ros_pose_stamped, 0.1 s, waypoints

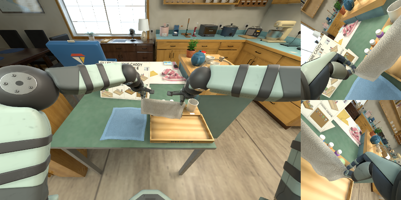R 536 -168 995, -1 -1 -100, 98 -21 -1, 0, tips 12 31 104, 14 45 104, 6 38 53, -8 36 47. L 589 43 985, -2 0 -100, -97 22 2, 0, tips 6 -41 101, 16 -46 104, 5 -38 52, -9 -36 46. Base. Head 0 42. Camera 138 2 1374, 74 0 -67, 0 -100 0
right_pose: {position: {x: 0.5364, y: -0.1683, z: 0.9947}, orientation: {x: 0.779, y: 0.627, z: -0.008, w: 0.001}}
right_gripper: {position: 0.0000}
right_thumb: {thumb_x: 0.0117, thumb_y: 0.0311, thumb_z: 0.1040}
right_index: {index_x: 0.0139, index_y: 0.0445, index_z: 0.1042}
right_middle: {middle_x: 0.0055, middle_y: 0.0378, middle_z: 0.0527}
right_ring: {ring_x: -0.0084, ring_y: 0.0361, ring_z: 0.0469}
left_pose: {position: {x: 0.5888, y: 0.0428, z: 0.9854}, orientation: {x: 0.623, y: -0.782, z: -0.007, w: 0.005}}
left_gripper: {position: 0.0000}
left_thumb: {thumb_x: 0.0063, thumb_y: -0.0405, thumb_z: 0.1013}
left_index: {index_x: 0.0158, index_y: -0.0463, index_z: 0.1045}
left_middle: {middle_x: 0.0052, middle_y: -0.0378, middle_z: 0.0523}
left_ring: {ring_x: -0.0091, ring_y: -0.0363, ring_z: 0.0463}
base: {forward: 0.0000, left: 0.0000, turn_left: 0.000}
head: {pan: 0.000, tilt: 0.734}

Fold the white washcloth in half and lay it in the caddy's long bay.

right_pose: {position: {x: 0.5564, y: -0.2283, z: 0.9947}, orientation: {x: 0.741, y: 0.672, z: -0.003, w: 0.000}}
right_thumb: {thumb_x: 0.0152, thumb_y: 0.0520, thumb_z: 0.0951}
right_index: {index_x: 0.0175, index_y: 0.0277, index_z: 0.0957}
right_middle: {middle_x: 0.0054, middle_y: 0.0368, middle_z: 0.0541}
right_ring: {ring_x: -0.0084, ring_y: 0.0361, ring_z: 0.0468}
left_pose: {position: {x: 0.5888, y: -0.0172, z: 0.9854}, orientation: {x: 0.667, y: -0.745, z: -0.007, w: 0.002}}
left_thumb: {thumb_x: 0.0150, thumb_y: -0.0541, thumb_z: 0.0953}
left_index: {index_x: 0.0171, index_y: -0.0289, index_z: 0.0957}
left_middle: {middle_x: 0.0052, middle_y: -0.0374, middle_z: 0.0530}
left_ring: {ring_x: -0.0086, ring_y: -0.0359, ring_z: 0.0466}
base: {forward: -0.0003, left: -0.0003, turn_left: 0.000}
head: {pan: 0.002, tilt: 0.733}
